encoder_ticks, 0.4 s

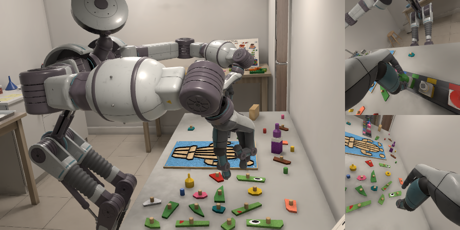R joints 136 73 -102 62 127 -76 -67, 743 -675 193, 0 0 -100, 62 78 0, 25, tips 21 26 154, 23 89 155, 9 54 93. L joints 123 49 -96 93 127 -86 -95, 673 199 100, 2 -1 -100, 71 70 0, 10, tips 21 -37 152, 24 -80 154, 9 -55 78. Torso joints 342. Base. Camera 766 -1417 557, -21 93 -29, 98 20 -8
3595,2875,889,2751,3492,1188,1291,25,21,26,154,23,89,155,9,54,93,3453,2606,961,3111,3491,1074,969,10,21,-37,152,24,-80,154,9,-55,78,342,0,0,2048

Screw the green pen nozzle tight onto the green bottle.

3595,2875,889,2751,3492,1188,1291,25,21,26,153,23,89,155,9,54,93,3442,2519,974,3073,3419,854,679,0,25,-64,143,28,-54,144,9,-55,78,342,0,0,2048
